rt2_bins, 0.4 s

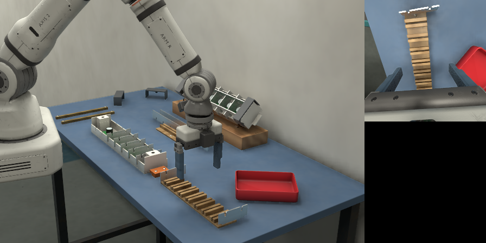R 488 -285 89, 1 0 -100, 98 21 1, 103. Base. Camera 35 -1371 670, 33 87 -36, 94 -35 0

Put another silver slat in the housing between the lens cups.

0 146 54 127 128 128 128 16 128 128 128
